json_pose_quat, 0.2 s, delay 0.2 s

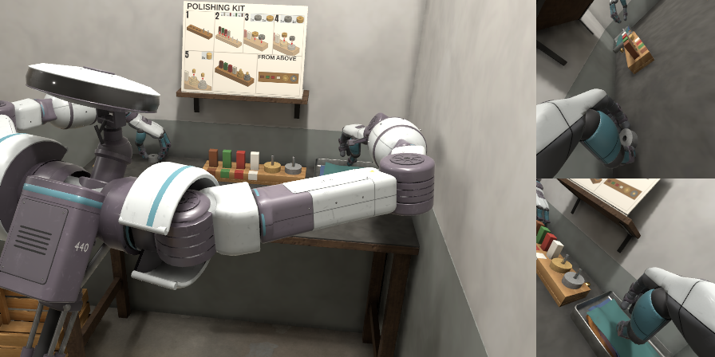R 972 -331 923, 32 20 -92, 72 58 38, 25, tips 21 35 153, 30 80 155, 5 81 154. L 893 408 827, 15 9 -98, -50 87 0, 35, tips 21 -29 153, 30 -84 155, 5 -85 154. Base. Camera -619 -655 1582, 84 33 -43, 37 -93 3
{"right": {"position": [0.972, -0.331, 0.923], "rotation": [0.103, 0.425, 0.884, 0.164], "gripper": 0.025, "thumb": [0.021, 0.035, 0.153], "index": [0.030, 0.080, 0.155], "middle": [0.005, 0.081, 0.154]}, "left": {"position": [0.893, 0.408, 0.827], "rotation": [0.087, -0.256, 0.962, 0.025], "gripper": 0.035, "thumb": [0.021, -0.029, 0.153], "index": [0.030, -0.084, 0.155], "middle": [0.005, -0.085, 0.154]}, "base": [0.000, 0.000, 0.000]}

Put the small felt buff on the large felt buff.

{"right": {"thumb": [0.021, 0.036, 0.153], "middle": [0.006, 0.082, 0.154]}, "left": {"gripper": 0.020, "thumb": [0.022, -0.033, 0.152], "index": [0.030, -0.082, 0.154], "middle": [0.006, -0.085, 0.154]}}
